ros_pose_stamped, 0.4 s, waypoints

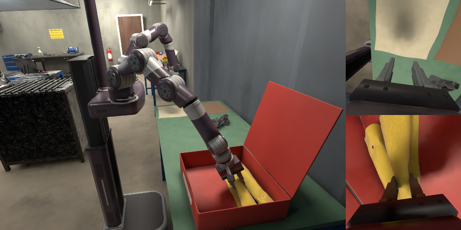R 513 -490 35, 45 1 -89, -89 1 -45, 32. L 374 344 160, -1 0 -100, 100 0 -1, 48. Base. Camera 187 -1088 631, 10 91 -40, 99 -13 -4
right_pose: {position: {x: 0.5127, y: -0.4903, z: 0.0345}, orientation: {x: -0.687, y: 0.690, z: -0.158, w: 0.166}}
right_gripper: {position: 0.0319}
left_pose: {position: {x: 0.3737, y: 0.3442, z: 0.1595}, orientation: {x: -0.707, y: -0.707, z: 0.004, w: 0.001}}
left_gripper: {position: 0.0476}
base: {forward: 0.0000, left: 0.0000, turn_left: 0.000}

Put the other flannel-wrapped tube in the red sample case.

right_pose: {position: {x: 0.5214, y: -0.4906, z: 0.0314}, orientation: {x: -0.684, y: 0.686, z: -0.171, w: 0.180}}
right_gripper: {position: 0.0222}
left_pose: {position: {x: 0.3735, y: 0.3441, z: 0.1594}, orientation: {x: -0.708, y: -0.707, z: 0.002, w: 0.004}}
base: {forward: -0.0004, left: 0.0004, turn_left: 0.000}
